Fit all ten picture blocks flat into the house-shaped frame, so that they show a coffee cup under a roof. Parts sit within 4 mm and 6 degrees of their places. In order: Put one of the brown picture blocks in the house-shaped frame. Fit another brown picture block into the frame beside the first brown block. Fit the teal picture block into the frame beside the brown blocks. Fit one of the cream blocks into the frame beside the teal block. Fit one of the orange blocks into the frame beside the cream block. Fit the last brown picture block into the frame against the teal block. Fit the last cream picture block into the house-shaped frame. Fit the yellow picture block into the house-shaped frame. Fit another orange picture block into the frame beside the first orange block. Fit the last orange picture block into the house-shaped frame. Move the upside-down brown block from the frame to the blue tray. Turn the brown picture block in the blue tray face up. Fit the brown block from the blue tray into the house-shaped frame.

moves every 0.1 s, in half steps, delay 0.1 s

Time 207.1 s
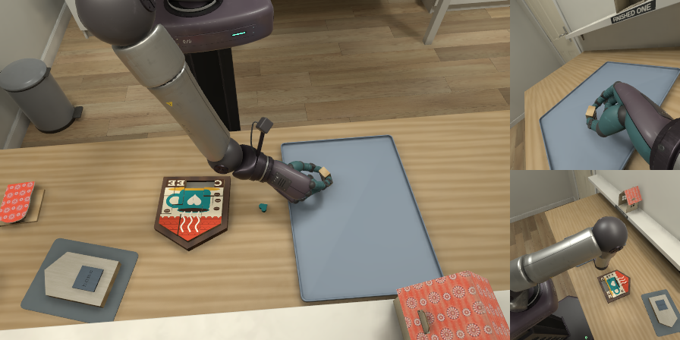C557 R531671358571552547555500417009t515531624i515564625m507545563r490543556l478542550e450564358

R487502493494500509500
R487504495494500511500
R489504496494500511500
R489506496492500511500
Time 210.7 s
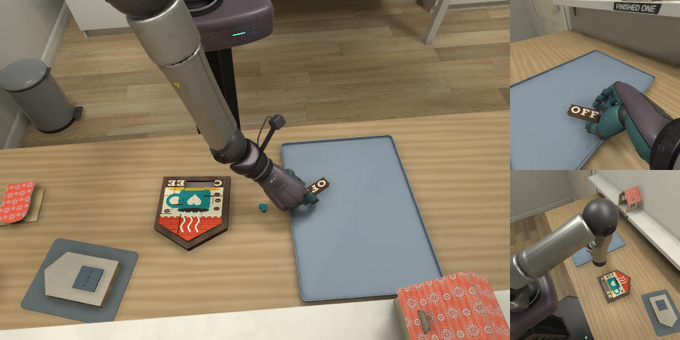C557 R523679353549581533555500417021t514522624i515572625m507544567r490540558l478540553e459555361

R500456502m500500505r500500503l501499505
Rm500500504r500500502l501499504
R500488502m499500503r500500502l501500504
Rr500500502l500500502
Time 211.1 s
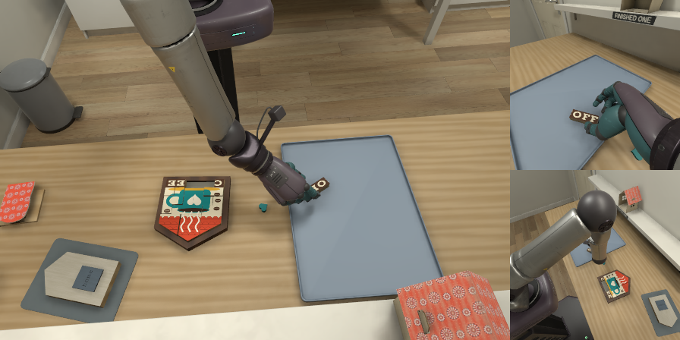C557 R523673353549581533555500417022t515521624i515573625m507544573r490540563l479539558e458549363

Rm500500501r500500502
Rr500500502
R498498502
Rt500496501i500505501
Rt499486502i499515502
Rt500475501i500525500
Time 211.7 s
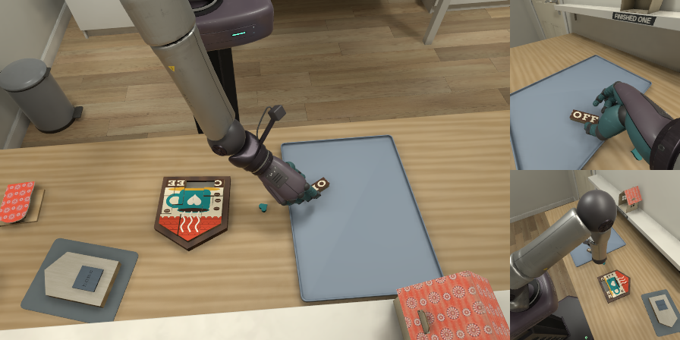C557 R523673353549581533555500417027t515519625i515577626m506544574r490540565l479539559e458549363

Rt500473498i500525497
Rt501481497
Ri500507498
hold
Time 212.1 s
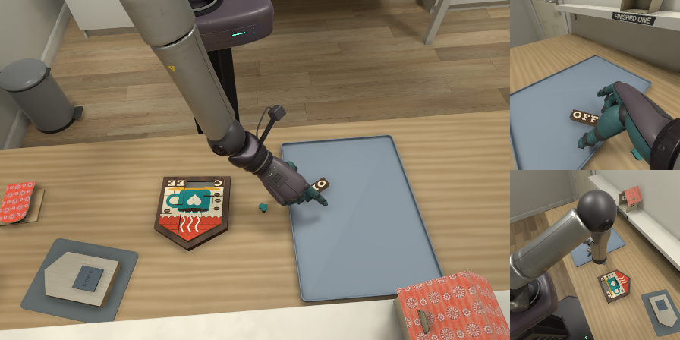C557 R523673353549581533555500417069t515490624i515604624m506544574r490540565l479539559e458549363

hold
R514502511492500509500t499510501i500495501
R527506519486498518500t499516501i500489502
R539510528481496525500t500514498i500486501
R539510528481496527500t500511493i500487494
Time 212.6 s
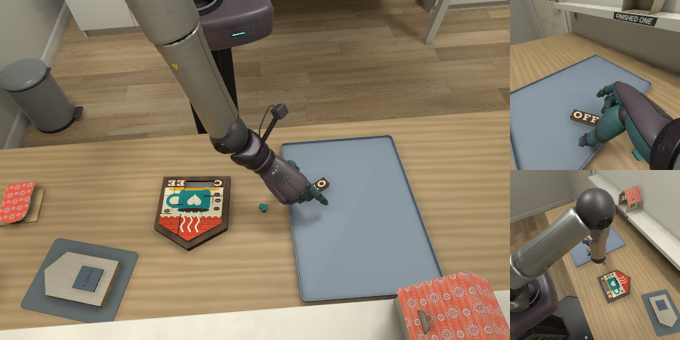C557 R524674354547583531555500417059t515498624i515599625m506544574r490540565l479539559e461548364

R528508522486496522500t501511485i500489489
R516504513t501510485i501489483
Rt501511489i501490488
Rt500505496i501490494
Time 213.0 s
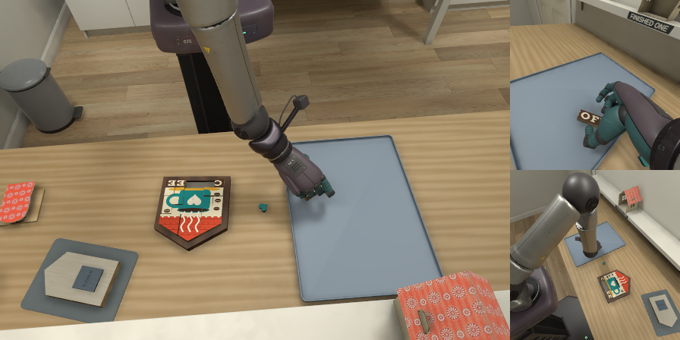C557 R529675357535590524557500418034t516514611i515581614m506544574r490540565l479539559e475544367

Rt500504499i500497499
Rt500501500
Rt500504499i500498499m500500498r500500499l500500499
Rt500499500i500499500m499500500r500500501l501500500
Rt500501499i500496499m500500499r500500499l500500499
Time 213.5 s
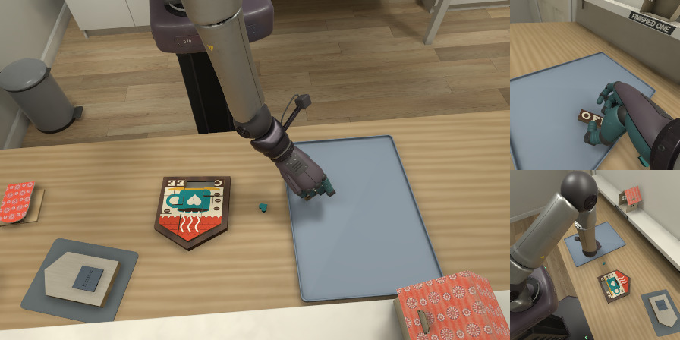C557 R529676357535591524557500418022t516522606i517572607m506544573r490540565l479539559e476544368

R498502502t501500500i500500501m500500501r500500501l500500501
R498520502t500503500i500498500r500501500l500501500
R498540502t500501500i500501500r500500501l500500501
R498548502t500501500
R498542502
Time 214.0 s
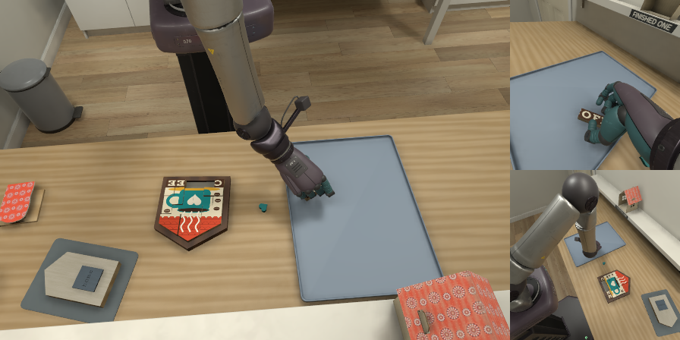C557 R529678357535591524557500418020t516523606i517570608m506544574r490540566l479539559e477546367

R498526502
hold
hold
hold
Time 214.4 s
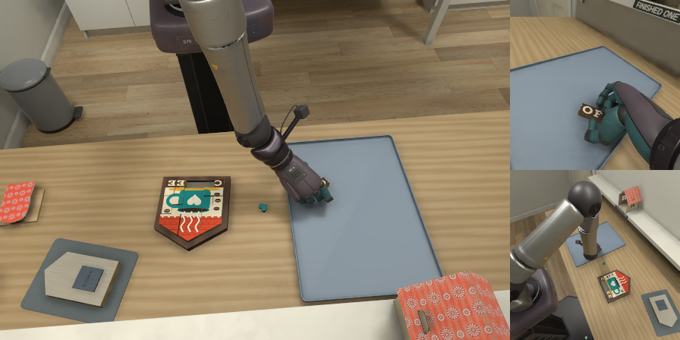C557 R529683357535591524557500418020t517523606i517572607m506544574r490540566l478539560e478551365

hold
Rt501505500i501494500
R500498500498500502500t501511500i501488500
Rt501511500i501488500
Ri500495500
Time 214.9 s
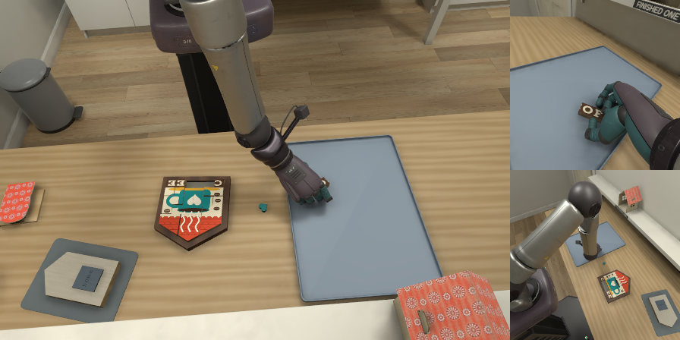C557 R529684357534591524557500418012t517528606i517566608m506544574r490540566l478539560e478552365

Rt500497499i501498498
R498500502t500498497i501496496m500500498r500500498l501501498
Rt500502497i501493496m500500497r500500497
R498494502i501495498m500500497r500500497l501500497
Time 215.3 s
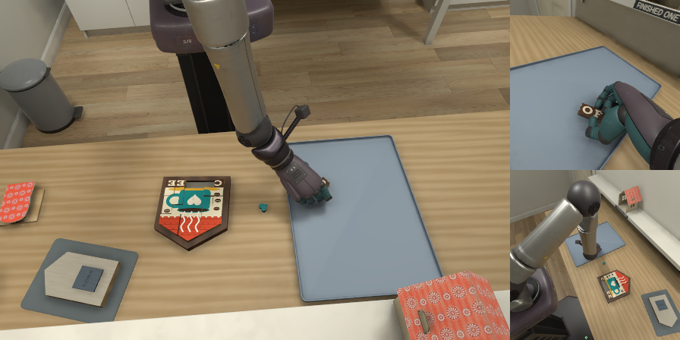C557 R529684357534591523557500418010t517528606i518562607m506544574r490540566l479539559e479551365

R498474502t500507498i501494499m500500497r500500497l501500497
R493450503502502498500t500506497i501493498m500500497r500500497
R471430505502506498500i501492497m500500497r500500497l500500498
R438422506502514498500m500500497r500500497l500500498
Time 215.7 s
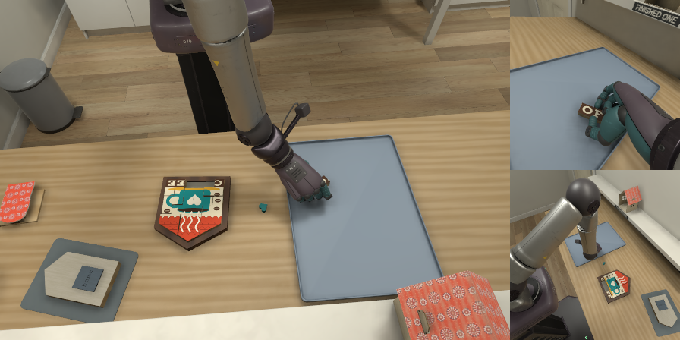C557 R529681357534591523557500418009t518529607i518563608m506544569r490540562l479540556e478549366

R395430506500526498500
R358446509500536498500m500500497r500501497l500501498
R333466513500544498500
R320480514500548498500
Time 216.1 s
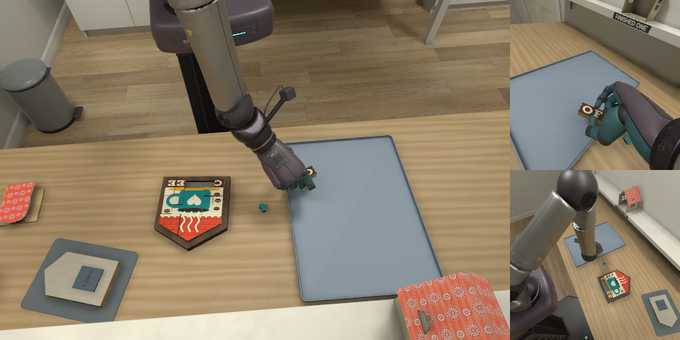C557 R517670357537591520548500412009t518529607i518563608m506544566r491540558l479540553e469538370

R316490516500548500500m500501498r499501499l500501499e406494502
R316498516500548500500e402504500
R320506514500548500500e400512499
R328514514500546500500t499505497r500502499l500501499e398522499
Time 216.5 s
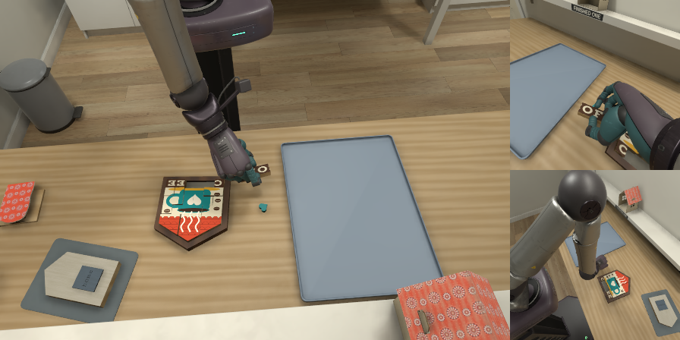C557 R489668359541590510525499403010t518529607i518563608m506545563r490541557l478541552e454536371

R347524513500538500500e405534496
R373532512500530500500
R413542508
R448544506500510500500
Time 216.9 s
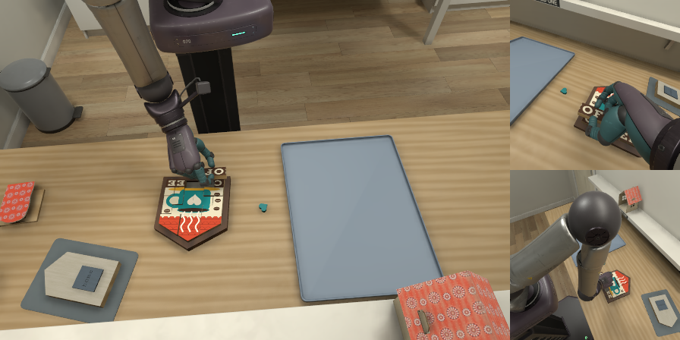C557 R465671360543590501503499400010t518529607i518563608m506545563r490543556l478542551e439540370

R477536504
hold
hold
hold
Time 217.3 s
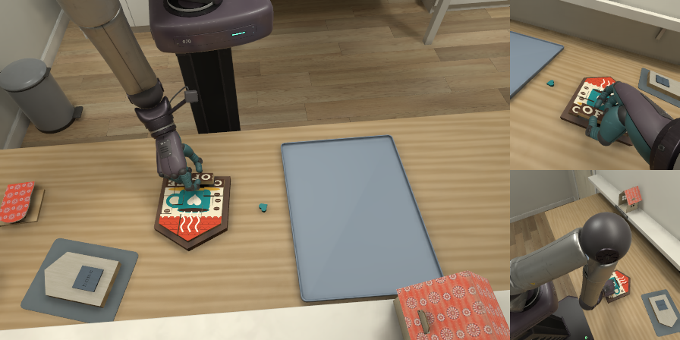C557 R458677360543590499499500400010t518529607i518563609m506545563r490543556l478542551e434547368

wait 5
R502498502
hold
hold
hold
R500500502
R500502500498500502500
R500506500495500505500
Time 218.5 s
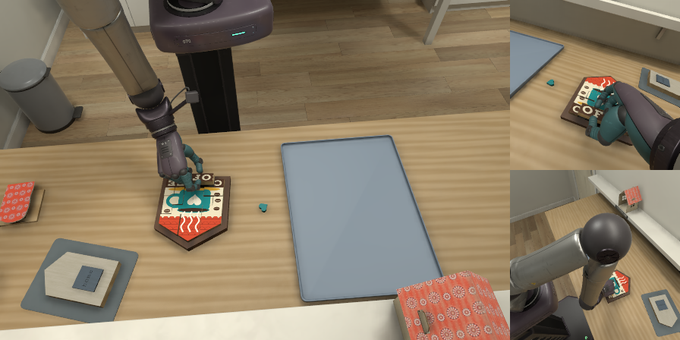C557 R459677361543590499499500400010t518529607i518563609m506545563r490543556l478542551e434547368

R500510500
R500510500
R500512498
R503512496
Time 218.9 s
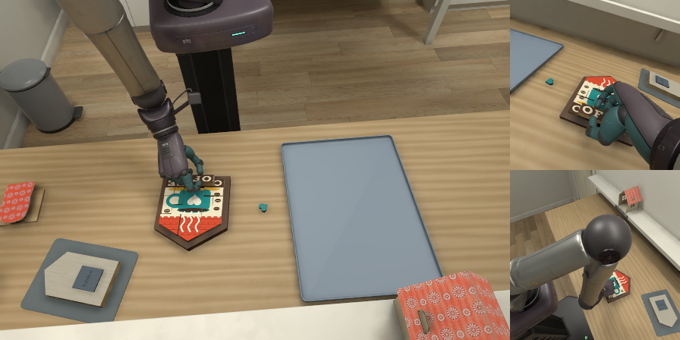C557 R459678360541591497499498400010t518529607i518563609m506545563r490543556l478542551e435549366

R502514498
R500514500
R499510504
R499508506
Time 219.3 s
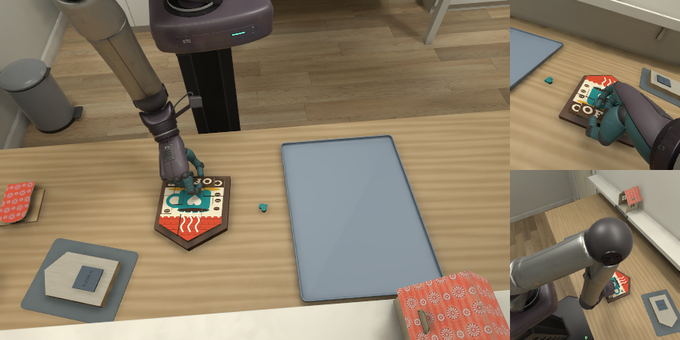C557 R459680360541591497499497400010t518529607i518563609m506545563r490543556l478542551e435551365

R497504506
hold
hold
hold
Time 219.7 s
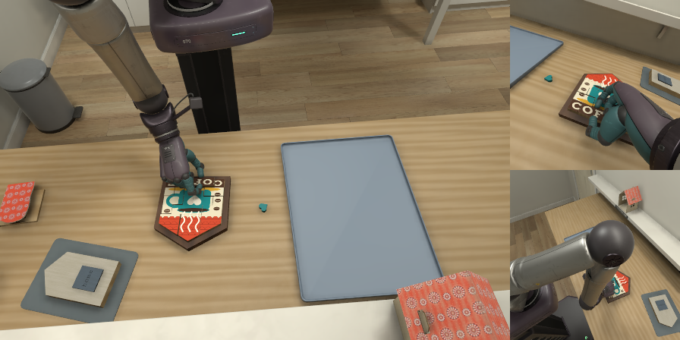C557 R458681360541591497499497400010t518529607i518563609m506545563r490543556l478542551e434553365

hold
R500498502t500502499i501495498
R500496502t501500500i500499500
Rt500498500i500502500
R500490502t499495500i499505500
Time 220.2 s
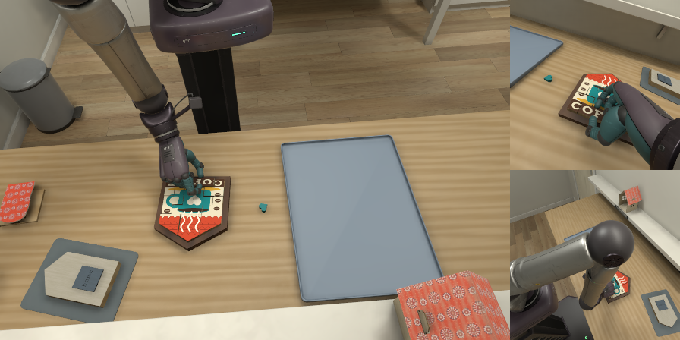C557 R458681360541591497499497400010t518529607i518563609m506545563r490543556l478542551e434552365

R500470502t499494500i499508500m500499503r500499502l500499501
R497442504i499506499m500500506r500497503l501498505
R485416505499500494500t500499499i500503499m500500506r500498506l500499503
R468402508500500488500i500500499m500500506r500499504l501498505
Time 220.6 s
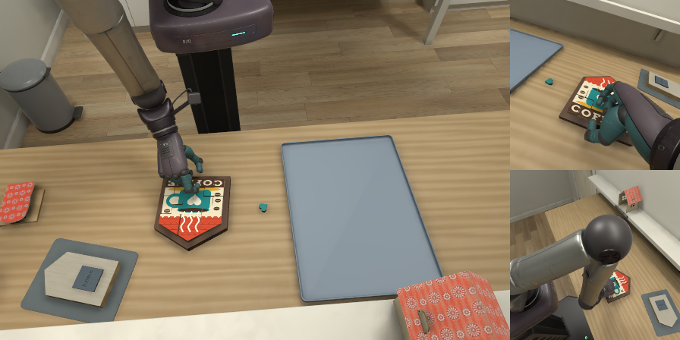C557 R458676360541591497499497400019t517523607i517570608m506544567r490541559l478541554e435549367

R439410513501500484500m500499505
R411430518503500482500r500500502l501499504
R386456521504500480500m500500502r500500502l500500502e428472557
R373478523504498478500r500500502l500500502
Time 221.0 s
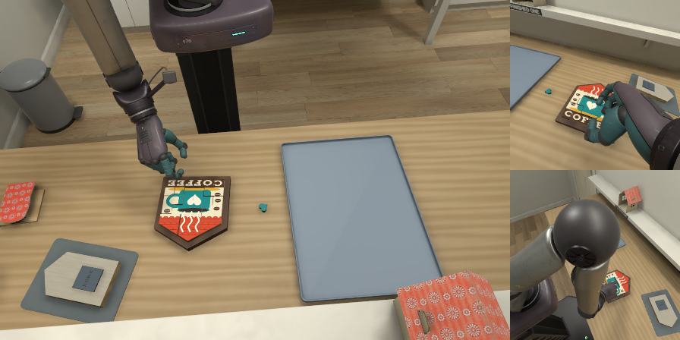C557 R449663362548588497498498400018t517524606i517570607m506543573r490540563l479539558e429535377

R379492524503498482500m500500501r500500502
R400498522503498486500r500500502
R433500518
hold
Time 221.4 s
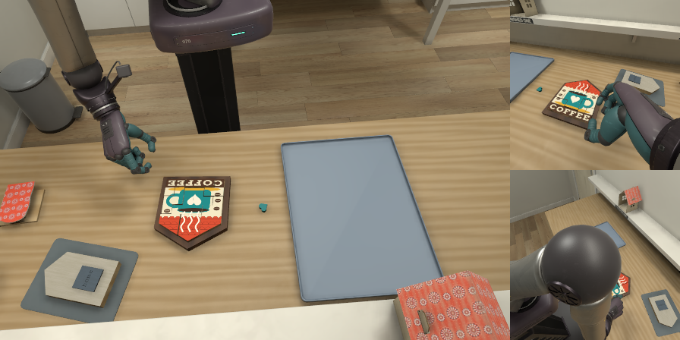C557 R432661365556583499499500400018t517524606i517570607m506543574r490540565l479539560e418535383

hold
hold
hold
hold
R505476515t498489504i498512505
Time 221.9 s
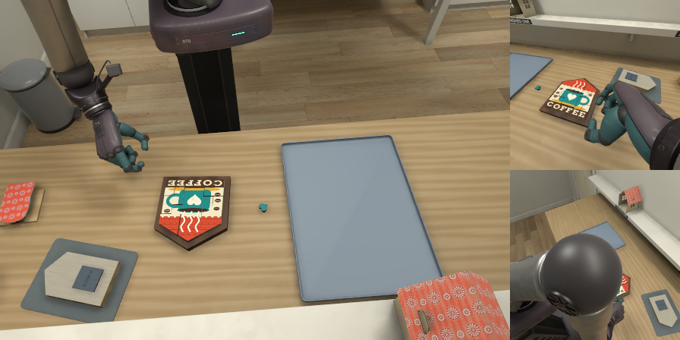C557 R429661365557582499499500400018t517524606i517570607m506543574r490540566l479539560e416536384

R510452531t498485513i498520517
R516434542t499477517i499529516
R518432544t501474511i501521508
R514450533t501481504
